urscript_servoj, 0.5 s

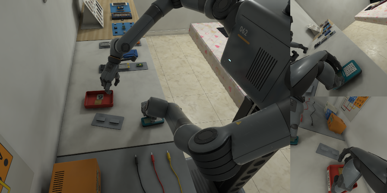R joints 36 83 -64 100 108 -27 -40, 523 -358 97, 0 0 -100, 69 72 0, 27, tips 17 16 108, 27 76 109, 6 43 75, -13 40 66. L joints 68 17 -107 93 47 -23 24, 364 -180 33, 0 0 -100, 0 100 0, 21, tips 17 -27 123, 25 -65 124, 6 -65 124, -13 -40 67. Torso joints 765. Base. Camera 556 400 783, -19 -68 -70, -97 25 2
servoj([0.6232, 1.4549, -1.1249, 1.7417, 1.8840, -0.4792, -0.6928]) # right
rq_move(184) # right
set_thumb([0.017, 0.016, 0.108]) # right
set_index([0.027, 0.076, 0.109]) # right
set_middle([0.006, 0.043, 0.075]) # right
set_ring([-0.013, 0.040, 0.066]) # right
servoj([1.1830, 0.2997, -1.8664, 1.6229, 0.8156, -0.3989, 0.4138]) # left
rq_move(198) # left
set_thumb([0.017, -0.027, 0.123]) # left
set_index([0.025, -0.065, 0.124]) # left
set_middle([0.006, -0.065, 0.124]) # left
set_ring([-0.013, -0.040, 0.067]) # left
set_torso([0.765])
set_base([0.000, 0.000, 0.0000])

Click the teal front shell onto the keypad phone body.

servoj([0.6251, 1.4582, -1.1236, 1.7446, 1.8849, -0.4820, -0.6905]) # right
rq_move(183) # right
set_index([0.026, 0.076, 0.109]) # right
set_ring([-0.013, 0.040, 0.067]) # right
servoj([1.1736, 0.3163, -1.8626, 1.6386, 0.8023, -0.4008, 0.4153]) # left
rq_move(211) # left
set_thumb([0.018, -0.031, 0.123]) # left
set_index([0.025, -0.064, 0.124]) # left
set_ring([-0.013, -0.041, 0.063]) # left
set_torso([0.763])
set_base([0.000, 0.000, -0.0006])
